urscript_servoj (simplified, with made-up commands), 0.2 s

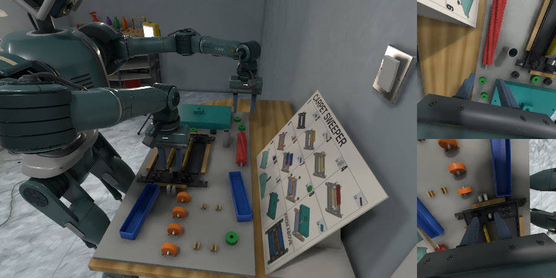R joints 108 38 -114 119 -84 72 -13, 379 -132 94, 0 1 -100, -100 1 0, 34. L joints 90 24 -86 64 -91 94 -51, 582 156 134, -1 0 -100, -100 3 1, 49. Torso joints 398. Base. Camera 553 -662 543, -10 83 -55, 99 12 0
right: servoj([1.8783, 0.6707, -1.9919, 2.0802, -1.4650, 1.2537, -0.2226])
right: rq_move(177)
left: servoj([1.5736, 0.4130, -1.5078, 1.1202, -1.5955, 1.6366, -0.8930])
left: rq_move(142)
set_torso([0.398])
set_base([0.000, 0.000, 0.0000])

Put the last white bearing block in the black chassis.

right: servoj([1.8585, 0.7520, -2.0296, 2.0978, -1.5209, 1.2443, -0.2667])
left: servoj([1.5305, 0.4078, -1.5203, 1.1190, -1.6195, 1.5829, -0.8659])
